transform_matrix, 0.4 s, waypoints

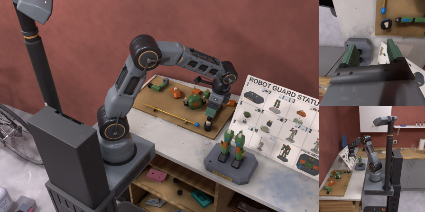R 387 -259 194, -5 22 -97, 98 22 0, 71. Base. Camera -615 -714 1121, 62 45 -64, 56 -83 -4
matrix: -0.214 0.975 -0.054 0.387 0.950 0.221 0.221 -0.259 0.227 -0.004 -0.974 0.194; gripper: 0.071
base: 0.000 0.000 0.000

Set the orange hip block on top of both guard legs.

matrix: -0.484 0.869 -0.098 0.465 0.853 0.494 0.167 -0.140 0.193 -0.003 -0.981 0.157; gripper: 0.094
